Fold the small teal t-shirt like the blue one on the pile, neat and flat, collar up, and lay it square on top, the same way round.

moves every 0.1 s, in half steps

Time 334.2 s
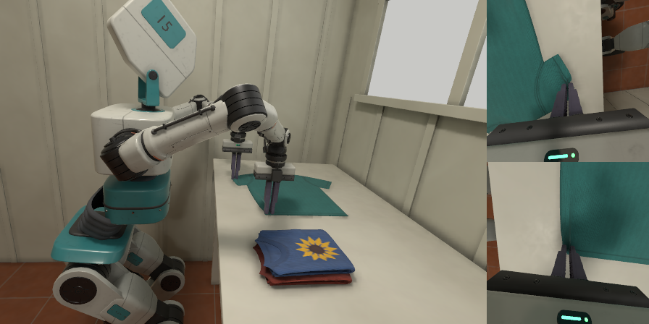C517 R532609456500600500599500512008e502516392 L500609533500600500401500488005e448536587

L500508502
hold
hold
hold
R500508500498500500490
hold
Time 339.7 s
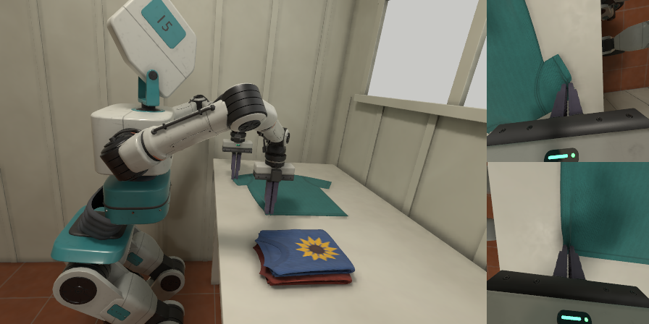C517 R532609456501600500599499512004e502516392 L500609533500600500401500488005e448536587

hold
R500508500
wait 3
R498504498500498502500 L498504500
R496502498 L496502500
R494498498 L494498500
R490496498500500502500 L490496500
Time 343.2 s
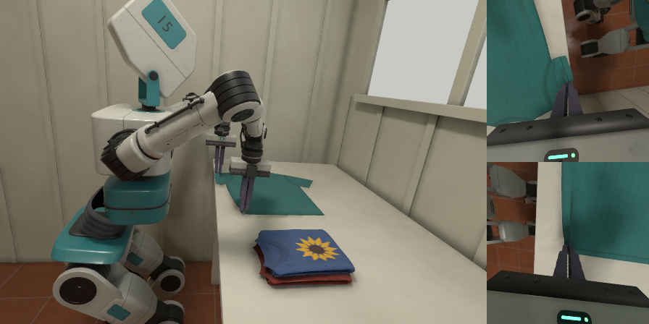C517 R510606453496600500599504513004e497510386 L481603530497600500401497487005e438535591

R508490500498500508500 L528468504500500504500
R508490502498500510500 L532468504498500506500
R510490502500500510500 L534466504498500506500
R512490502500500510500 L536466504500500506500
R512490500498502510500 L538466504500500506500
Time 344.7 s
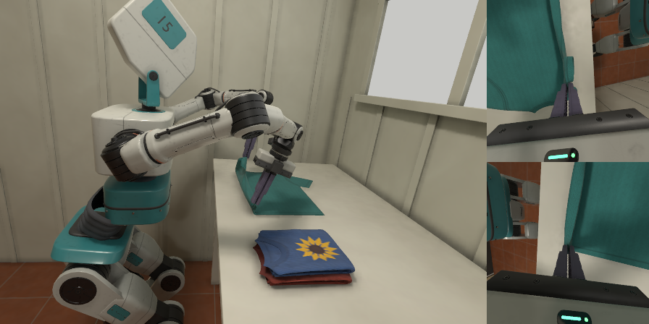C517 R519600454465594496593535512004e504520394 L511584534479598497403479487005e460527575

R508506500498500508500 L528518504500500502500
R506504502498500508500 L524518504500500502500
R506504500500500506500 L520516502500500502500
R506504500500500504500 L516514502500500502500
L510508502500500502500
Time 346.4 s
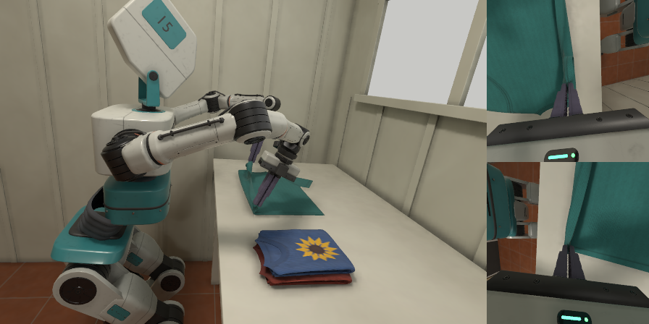C517 R520602455460592495591540512004e506524397 L516588535476597497404476487005e466530571

R502500502500500504500 L512506500e508496490
R504502502498500506500 L516514502500502502500
R506504500498500506500 L518516502500502502500
R506508500500500508500 L522520504500500504500
R506508500500500508500 L526522504500500504500
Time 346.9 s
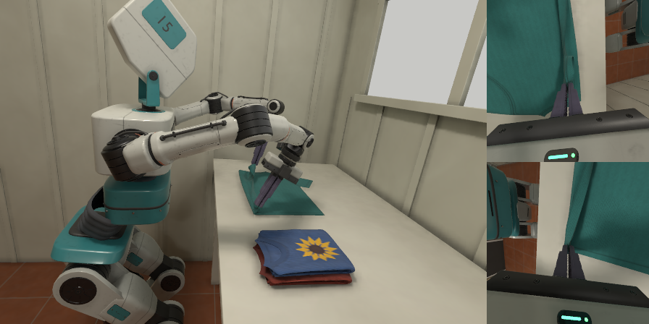C517 R522602455456589495589545511004e507527400 L521592535474597497404474488005e469531567

R508506502498500508500 L528526504500500504500
R508506502498500508500 L528528504500500504500
R508508500498500508500 L528528504500500504500
R508508500500500508500 L528526502500500504500
R508508500500500508500 L528526502500500504500
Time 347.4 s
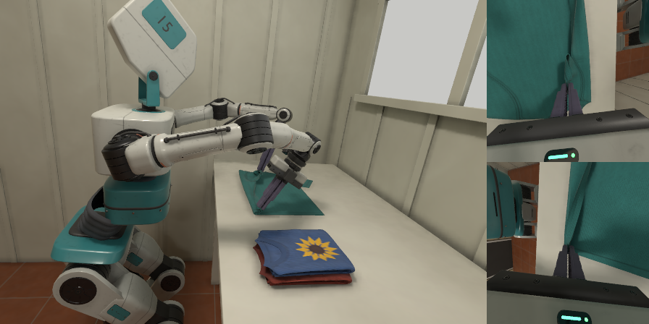C517 R524604455449586494585552511004e509532405 L528599536470595496406469488005e476537559

R508508502498500508500 L526526502
R506506502498500506500 L524526504500500502500
R506506500500500506500 L522522504500500504500
R506506500500500504500 L518518502
R504506500498500504500 L514516502
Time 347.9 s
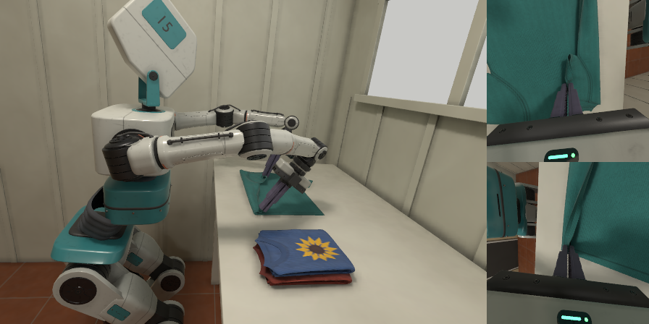C517 R526606455444583493582556510004e510537409 L534605537466594496407466488005e483543548

L508508502500500500500
hold
hold
hold
hold
hold
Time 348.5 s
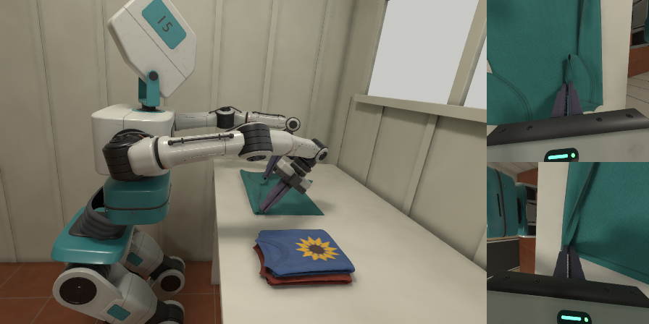C517 R526606455443582492581557510004e510537410 L536606537466594496407466488005e483544546

R502498500502500498520 L500500500500500498519
R502496502502500494500 L502500500
R502496502502500492500 L502500502500500498500
R502496500502500492500 L502500500500500496500
R504498500502500490500 L504500500500500496500
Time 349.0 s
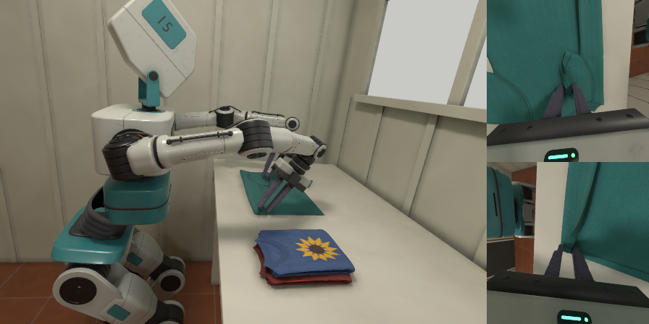C517 R526606456447585494584553511024e510535407 L536606537468595496406468488024e483543548

R504498500500500488500e494476486 L506500500502500494500
R506500500502500486500 L508500502502500492500
R508502502502500482500 L508500502500500490500
R510502502502500480500 L510500502500500488500
R512502502502500480500 L512500502502500486500
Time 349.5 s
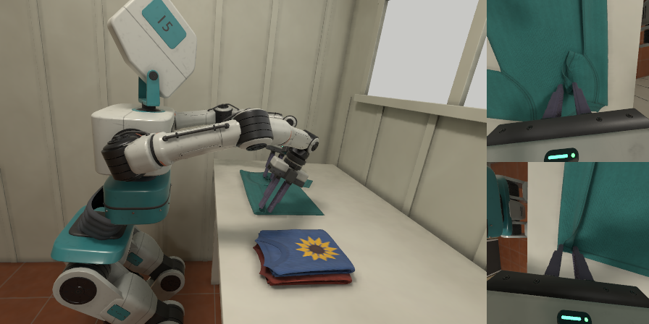C517 R528606456461592495591540512024e508528403 L538606538476597497404476488024e480541553

R514502502504500480500 L514502502502500486500e490486520
R514502502504500480500 L516502500500500488500
R516502500502500480500 L518500502500500488500
R516502502502500480500e488474488 L518500502502500488500
R518500502502500480500 L516500502502500488500
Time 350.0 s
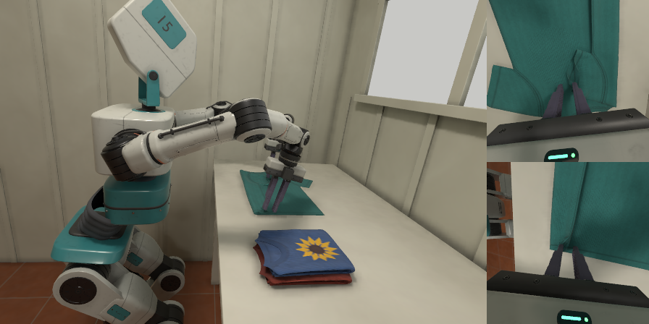C517 R532606456479598497597521513024e506522398 L542607538488599499402488488024e478539557

R516500502502500480500 L516500502502500488500
R516502502504500482500 L518500504502500488500
R514500502504500484500 L516500502500500490500
R512498502502500488500 L514498500500500492500
R512496502500500492500 L514496502
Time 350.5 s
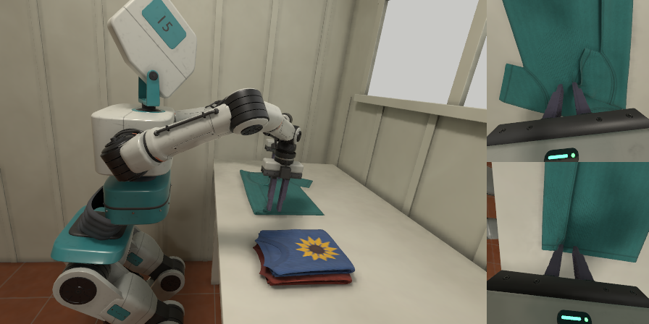C517 R536606457495600500599505513024e503518395 L547606539497600500401497488024e476538560

R512494500500500494500 L514494502500500498500
R512492500500500496500 L512494502500500498500
R510492502500500496500 L512492502502500496500
R510494502500500496500 L510492502
R506496500 L506496500
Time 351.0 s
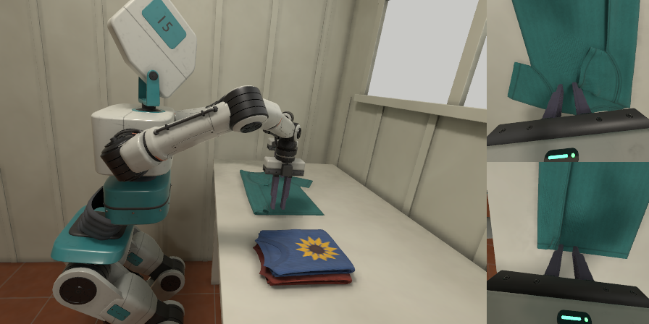C517 R539605457499600500599501513024e503517395 L550605539500600501401500488024e477538558

R502498500500500498500
hold
hold
hold
hold
B504500498
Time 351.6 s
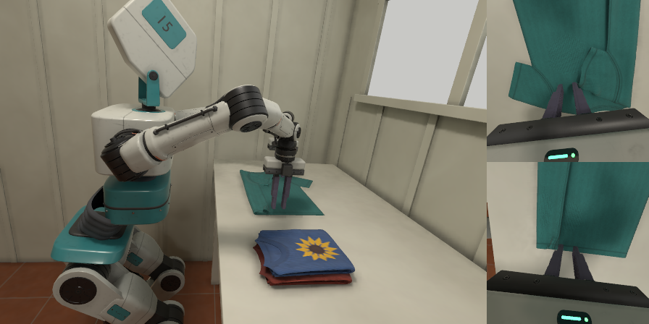C517 R540604457500600500599500513024e503516395 L550605539500600501401500488024e478538557

B516500493
R502502500 B532500486
B544499481
B548499479
B543499481
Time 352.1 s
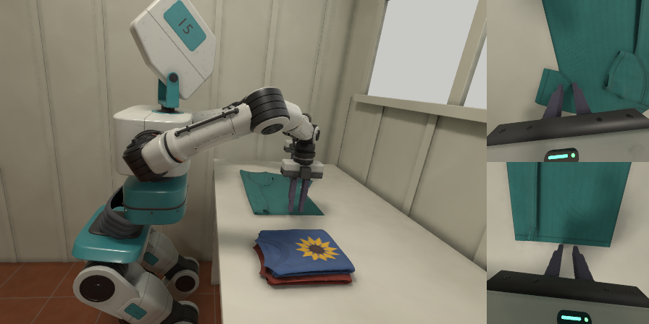C517 R557604453500600500600500508024e516516393 L571605535500600501400500493024e500538557

B530500486
B513500494
hold
hold
hold
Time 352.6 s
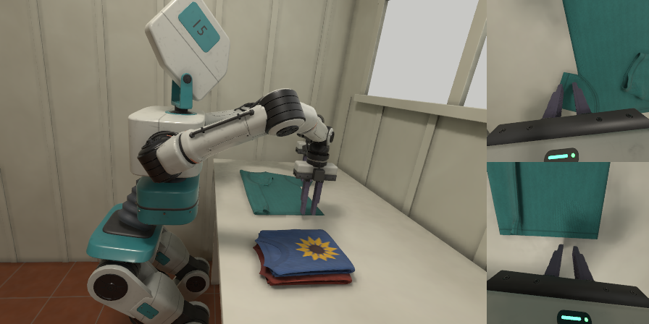C517 R564604451500600500600500505024e522517392 L581604532500600501400500495024e510538556

hold
hold
R506502506 L502500508
R514504514500498500503 L506502514500498500503
R520504520500496500500 L510506522500496500500
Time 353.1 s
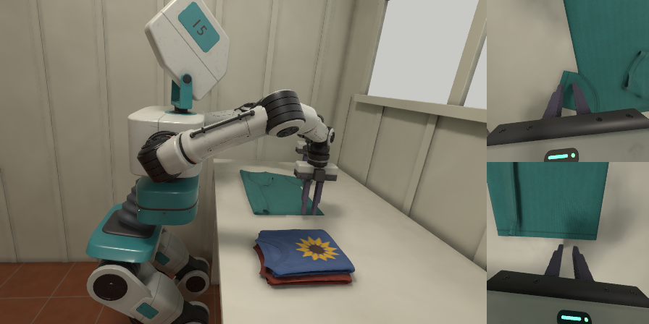C517 R565605453500600500600500506024e523517394 L581605534500600501400500495024e510538556

R524504524500494500500 L512506524500494500504
R528506526 L512506528500494500500
R528506526500496500500 L512506528500496500500
R528506526500494500500 L512506528500496500500
R526506524500496498503 L512504526500494500500
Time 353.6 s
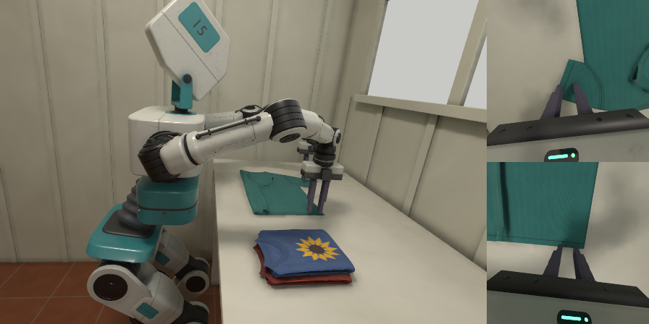C517 R573606459499600500599501511027e526523403 L585606541500600500401500490028e511541554

R522504520500496498500 L510504524500496500503
R518502516 L508502518500498500500
L504502510
R502502502
L500500500
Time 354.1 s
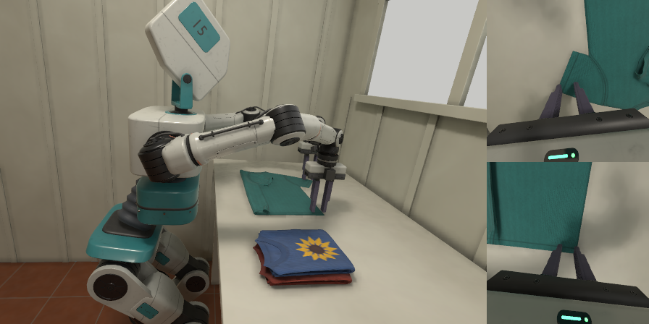C517 R576607463500600500599500512030e527525408 L586607545500600500401499488031e512542553

hold
hold
R502502500 L500504500500498498500
R502506500 L500508500
R500510500 L500508502
R500510500 L502508502
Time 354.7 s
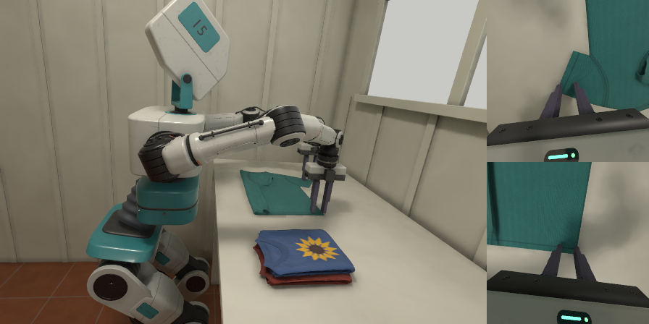C517 R576608463500600500599500512030e528526408 L586608545500600500401500487031e511542554

R500506500502500500500
hold
L500500498500500500497
hold
hold
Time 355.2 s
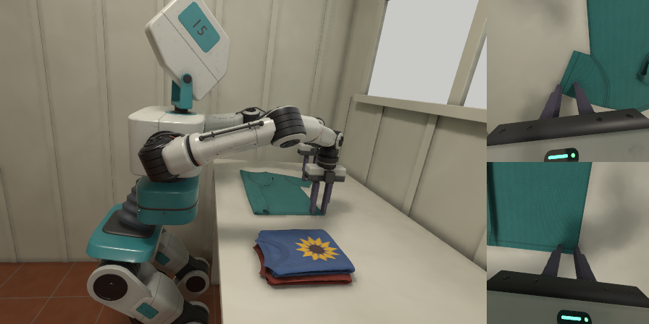C517 R576609463500600501599500512030e528526407 L587609545500600500401500487031e512543554

L500500500500500500496
L500500500500500500510
L500500500500500500503
hold
hold
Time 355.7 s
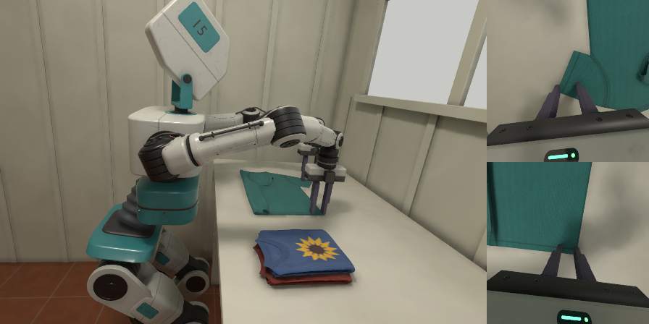C517 R576609463500600501599500512030e528526407 L586609545500600500401500487040e512543554

hold
L500502500
R500502500 L500504500
R500504500 L500506500
L500508500
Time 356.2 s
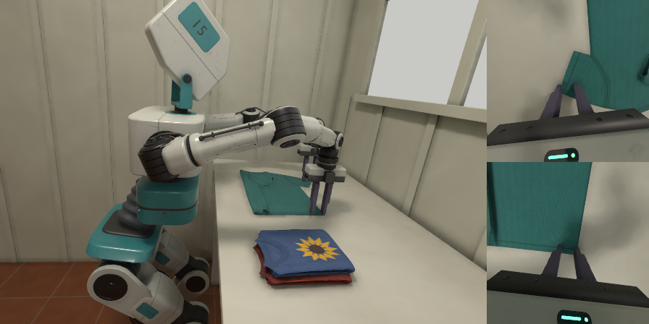C517 R576609463500600501599500512030e528526407 L587609545501600500401501487030e512543554

R500504500 L500508500
hold
R500504500
L500508500
R500506500
L500510500
R500504500500500502495 L500510500500500500495
R500506500
L500508500
hold
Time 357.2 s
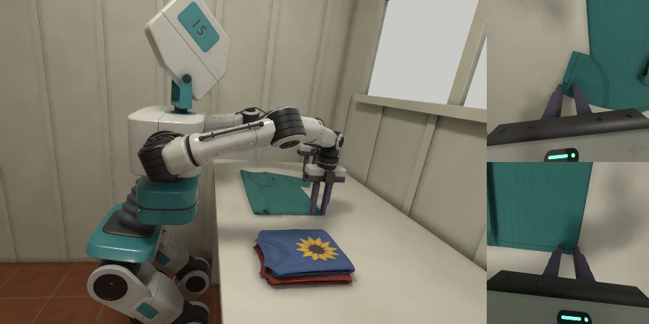C517 R576609463500600501599500512028e528527407 L586609545501600500401501487025e511543554

hold
hold
R502506500500500500495 L500510500500500500495
hold
L500508502
hold
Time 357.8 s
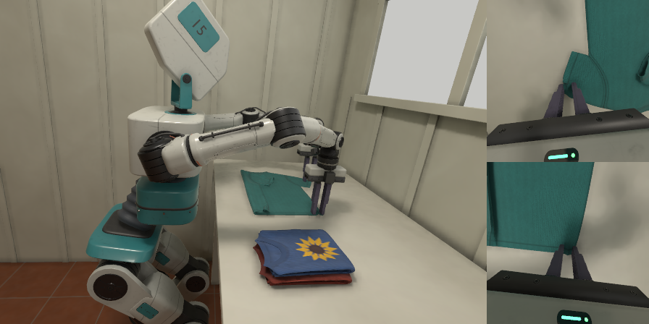C517 R576609463500600501599500512020e528527407 L586609545501600500401501487021e511543554

R502506500500500500497
R502504500500500500496
R500506500500498500497 L500510502500500502494
hold
hold
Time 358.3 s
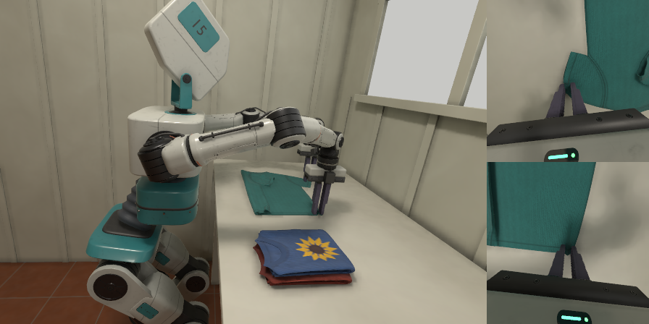C517 R576609463500600501599500513015e528527407 L586609545501600500401501487015e512543554

hold
R502504500500500500495 L500510500500500500495
hold
R502506500500500500497 L500508502500500500497
hold
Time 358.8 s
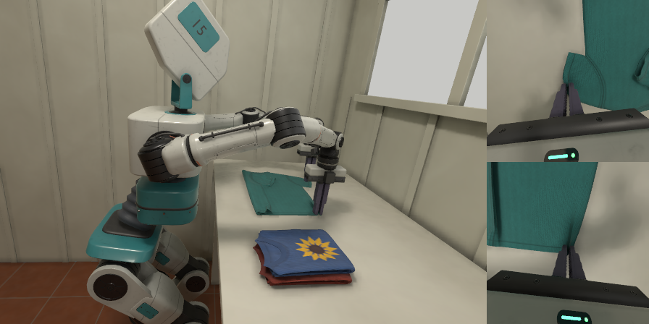C517 R576609463500600501599500513006e528527407 L586609545501600500401501487007e511543554

R500506500500500500497 L500510502500500502497
hold
hold
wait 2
R502506500500500500508 L500508500502500500509
hold
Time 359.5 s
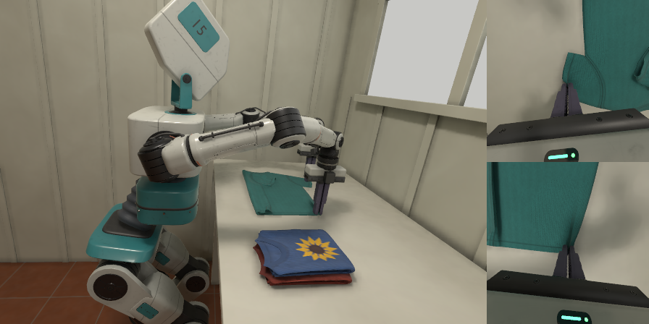C517 R576609463500600501599500513004e528527407 L586609545501600500401501487004e511543554

hold
hold
hold
hold
hold
R498498500498502498500 L494498500498502502500
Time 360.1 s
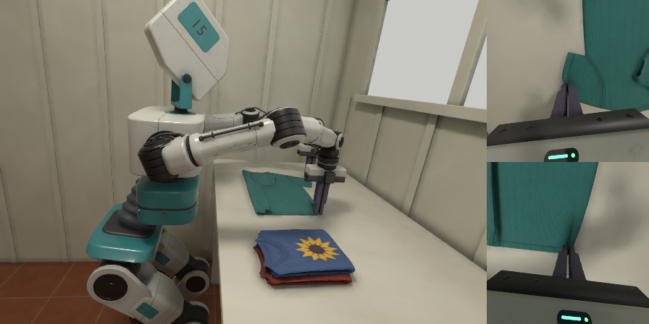C517 R576609463500600501599500513005e528527407 L586609545501600500401501487004e511543554

R496492500 L488486500
R494490500500500496500 L484478498500502500500
R494488500500500494500 L482476496500500498500
R494490500500500494500 L480478498500500496500
R492492500500500494500 L478476498500500496500
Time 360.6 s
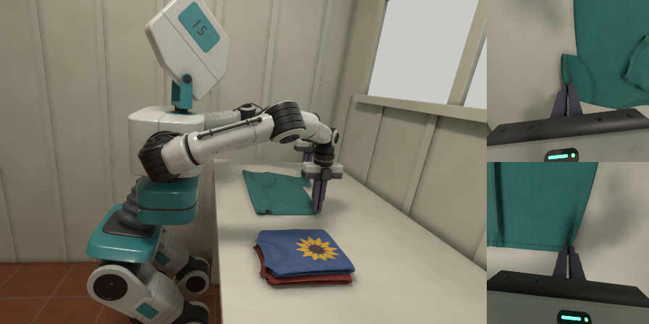C517 R575607463505600500599495512005e527523405 L582604544503600500401503488004e508540561

R490490498502500494500 L474472496500500496500
R490490498502500492500 L472470496
R490490498502500492500 L470470498500500496500
R490490498500500492500 L468468496500500496500
R490488498500500492500 L466468496500500496500e472476528
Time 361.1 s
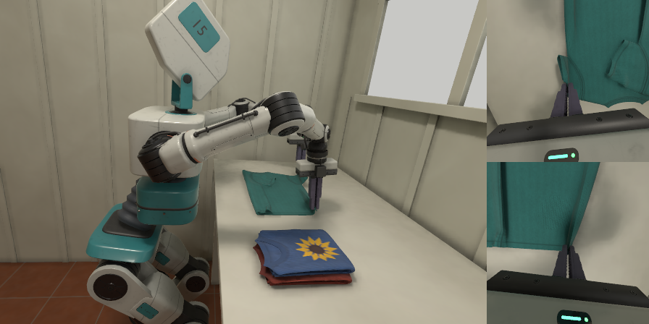C517 R572604462512599501599488512005e524518401 L574596543507600501401507488004e500535571

R488488500502500490500 L466468496500500496500
R488488498502500490500 L464468496500500496500
R488488498500500490500 L464466496500500496500
R488488498500500490500 L462468496500500494500
R486490500502500490500 L460470496500500494500
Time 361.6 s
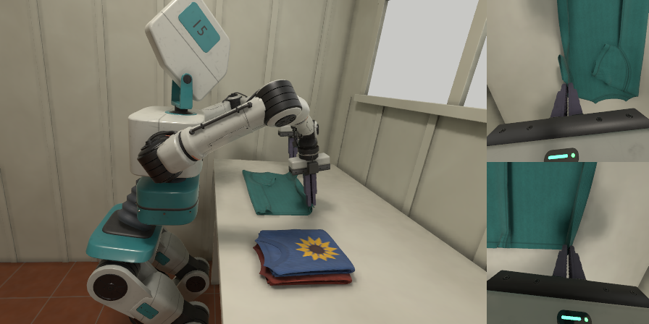C517 R569601462521598502597479512005e521512398 L565587542512599501401512488004e492530578

R486490498502500490500 L460472494502500496500
R486492498502500490500 L462474494502500496500
R488494498500500488500 L460484494500500494500
R486498498500500488500 L460494496500500494500
R486504500502500490500 L460510496500500496500e468500524
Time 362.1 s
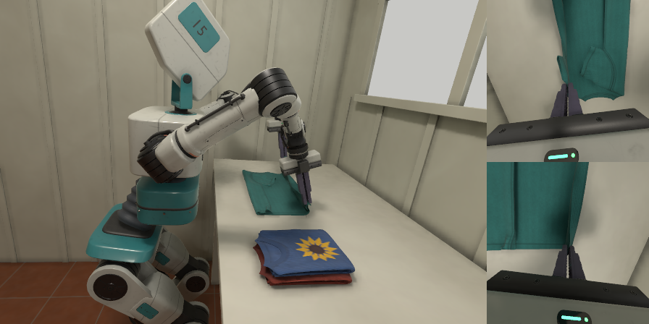C517 R565599461532595503594467512005e517507395 L553582541519598502403519488004e483529585

R486506498502500490500 L460520494500500496500
R486508498502500490500 L460524494500500494500
R486508500500500490500 L462528496500500494500
R486510498500500490500e496498498 L462530496500500496500
R488510498502500490500e500504494 L462530496500500496500
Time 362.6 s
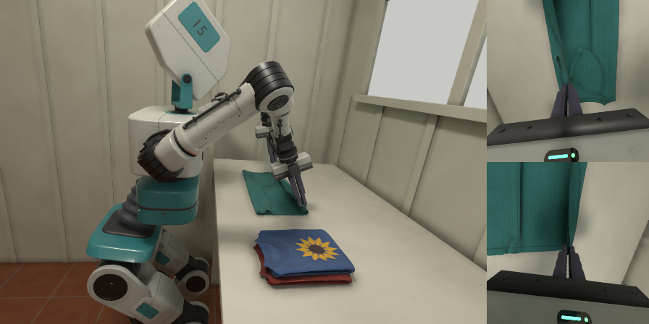C517 R561602461542591505590458511005e514504395 L542589539524597503404524488004e475532591

R488510498502500490500e498500498 L464530494500500494500
R488510498500500490500e496494504 L466530496502500494500
R488512498500500490500e500498504 L466530496500500496500
R490510498502500492500e504504500 L468530496500500496500
R490510500502500492500e506508496 L470530496
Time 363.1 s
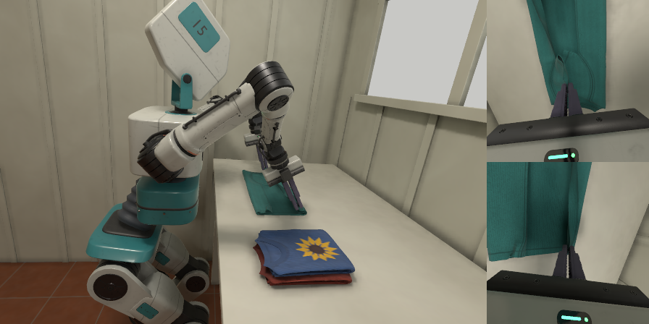C517 R558604460549587506586451511005e514504395 L534597538529596503405529488004e468536595

R490508500502500492500e508510498 L472528496500500496500
R490508500500500492500e506506502 L474526496
R492508498500500494500e502502506 L476524498500500498500
R492508498500500494500 L478522498502502498500
R494506498 L482518498500500496500
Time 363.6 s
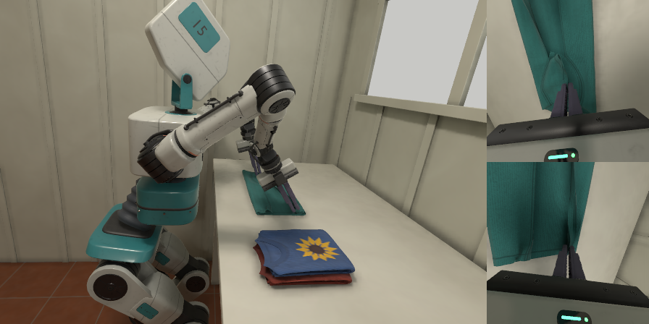C517 R556606460555583507583445510005e515505396 L527604537532595504406532489004e464540597

R494506498500500496500 L484516498
R496506500500500496500 L488514498500500498500
L492508498
hold
hold
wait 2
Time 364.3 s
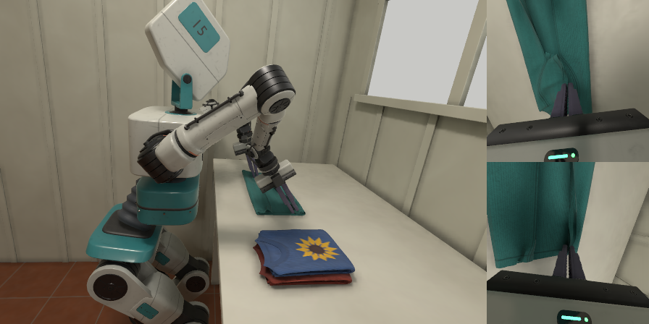C517 R555607460557582507581443510005e516505397 L524606537533594504407534488005e462541598

R500498500500500502519 L500498500500500502520
R498494500500500506500 L500494500
R498492500500498508500 L498494500500500502500
R498492500500498508500 L498494500500500502500
R498496500500500508500 L498496500502500504500
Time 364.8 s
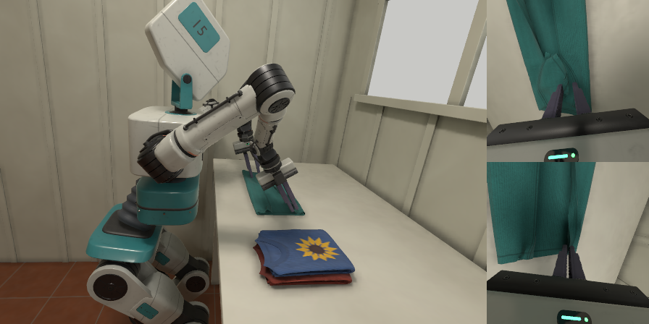C517 R555606460552585507584447511005e515505394 L524605537532595504406532488025e462541598

R496498498498500510500 L498498500500500506500
R494502498498500514500 L494500498498500508500
R494502500498500518500 L492500498498500510500
R492502500498500520500 L490500498500500512500
R488502498498500520500 L488500500500500512500
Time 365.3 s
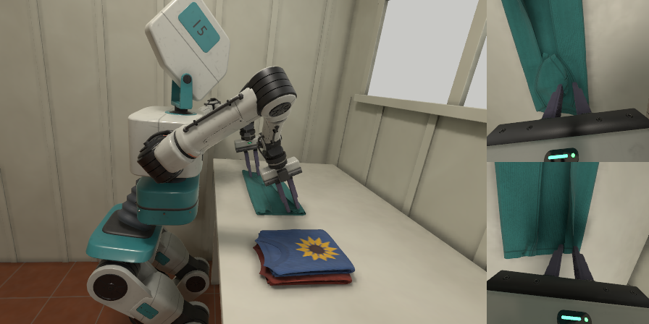C517 R553606460540592505591460512024e516507392 L522605536524597503404524488025e465540597

R486502498498500520500 L486500498498500512500
R484502498498500520500 L484500498498500512500
R484502498498500520500 L482502498498500512500
R484502498498500520500 L482502498498500512500
R482502498496500520500 L484502498498500514500
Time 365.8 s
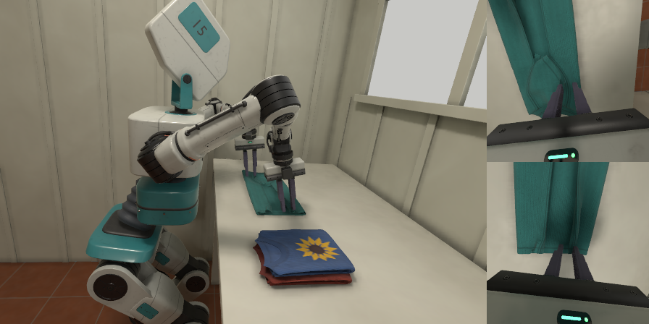C517 R549606459524597504596476512024e518511390 L518605536514599502402514488025e466539597

R482502498496500520500 L482500498500500514500
R484502498498500520500 L482500498500500512500e506490496
R486500496498500518500 L484500498498500510500
R484496498498500514500 L482496498498500508500
R484494500498500510500e498494504 L480494498
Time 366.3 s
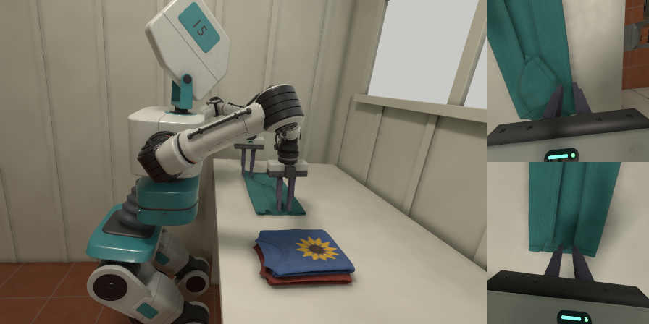C517 R545606459506600501599494513024e520514390 L513605535503600500401503488025e467538596

R486490498498500506500e496492502 L484492498500500504500
R488486498500500506500 L488490500
R490486498500496504500 L494486500500504502500
R492484498500492502500 L498484500500508502500
R492480500500490502500 L500482500500508502500
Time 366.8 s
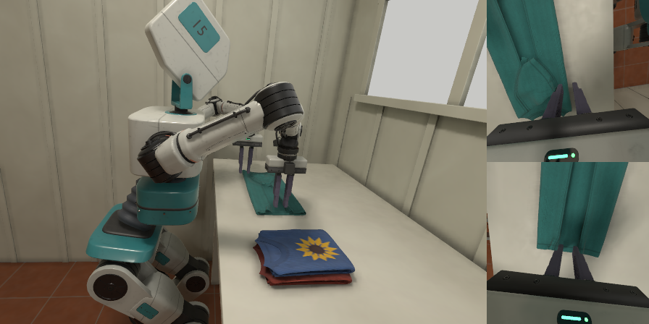C517 R541603458500600501599500516024e520513389 L510602535500600500400500491025e466537596

R494476500500490500500 L500480500500510500500
R496474498500492500500 L502476500500510500500
R494472498500490500500 L504474500500510500500
R496472500500490500500 L504474500500510500500
R496470500498492500500 L504472500500508500500
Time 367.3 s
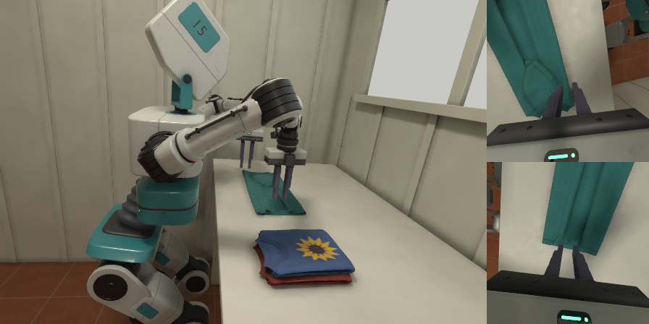C517 R540595458500600501597500525024e518511388 L511595535500600500400500500025e467535596

R496470500500492500500 L506472500500508500500
R496474500500492500500 L506474500500508500500
R498484500 L504484500
R500494500
hold
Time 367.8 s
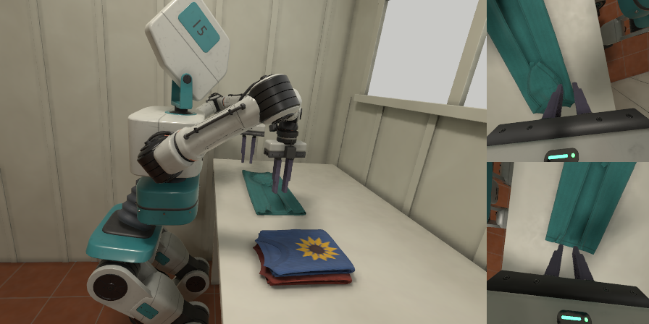C517 R539590458500600500596500530024e517510387 L512590535500600500400500505025e467534595

hold
B500500503
B500500513
B500500527
R500500502 L498500502 B500500540
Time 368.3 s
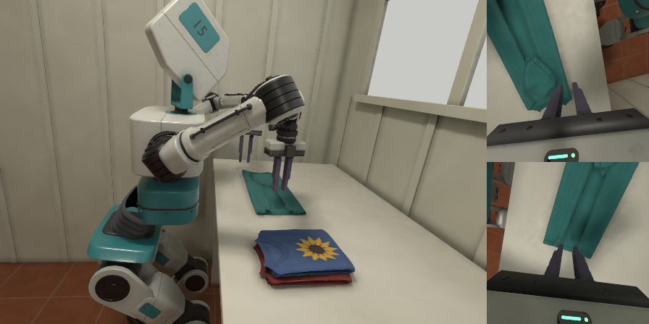C517 R539590464500600501594500535024e520510390 L508590539500600500400500499025e462534596

B500500552
R500500502 B500500561
L500500502 B500500568
B500500572
B500500574
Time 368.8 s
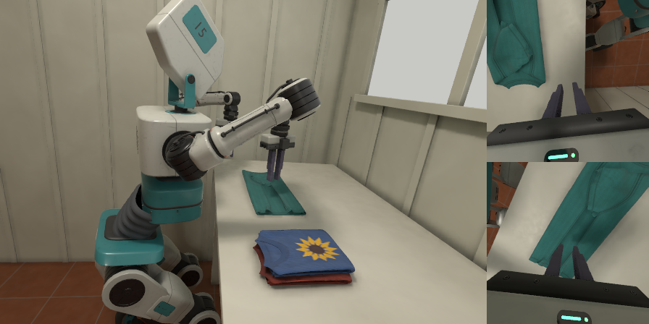C517 R536590490500600500582500557024e535510413 L487590555500600500403500475025e430534599

L498500500 B500500572
B500500567
B500500560
L502500498 B500500550
B500500539
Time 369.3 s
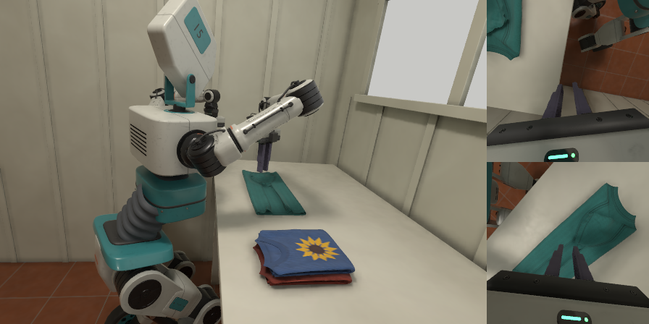C517 R527590512500600500567500574024e544510438 L464590564500600500411500454025e398534594

B500500526
B500500512
R500500498 L502500500
hold
hold
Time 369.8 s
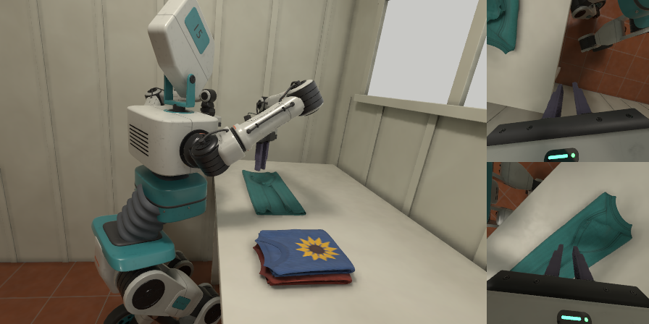C517 R526590515500600500565500576024e545510443 L461590565500600500413500451025e392534592

hold
R506500506500508500512 L510500498500496500512
R512500512500518500500 L518500494500492500500
R516502516500522500500 L524500492500488500500
R516500518500522500500 L524500492500488500500
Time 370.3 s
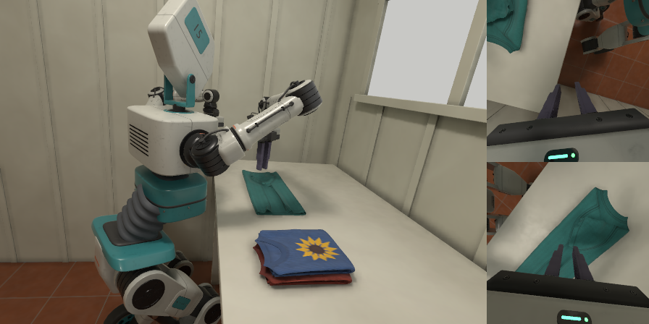C517 R528590517500600500574500567024e545510445 L465590564500600500417500445037e396532592

R516500518500524500500 L524502492500488500500
R518500520500526500500 L526502492500486500500
R518502520500528500500 L528500492500486500500
R518502520500528500500 L530500492500486498500
R520502520500528500500 L530502492500484498500
